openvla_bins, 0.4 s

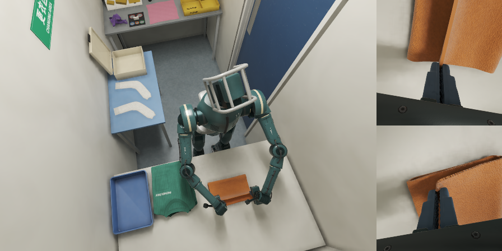R 192 537 1327, -2 19 98, -22 -96 18, 5. L 452 481 1341, -2 19 98, -22 -96 19, 2. Base. Camera 1505, -3 -40 -92

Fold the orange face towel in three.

130 136 135 128 128 128 16 129 136 136 129 127 128 0 128 128 128
